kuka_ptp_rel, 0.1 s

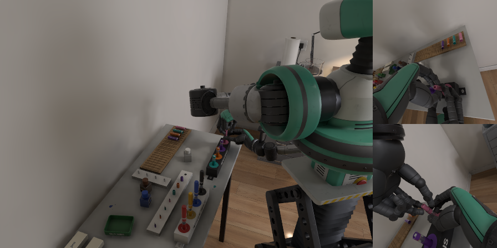R joints 26 9 -75 74 111 40 7, 467 162 73, 45 87 -21, 89 -46 1, 7, tips 17 34 124, 26 54 125, 8 56 125, -11 43 56, -22 41 51. L joints 70 30 -91 92 48 -109 143, 465 162 109, -1 -1 -100, -18 -98 1, 17, tips 15 -30 124, 24 -63 125, 6 -62 125, -10 -40 66, -21 -39 59. Torso joints 322. Base. Camera -552 608 840, 82 -20 -54, -24 -97 0

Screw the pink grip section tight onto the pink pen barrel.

R: GRIP(0.0)
L: PTP_REL {A1 0.07, A2 0.16, A3 -0.05, A4 0.11, A5 -0.08, A6 0.14, A7 -0.31}
L: GRIP(9.4)
L: SET_index({index_x 0.0, index_y 1.2, index_z 0.1})
L: SET_middle({middle_x 0.0, middle_y 2.0, middle_z 0.1})
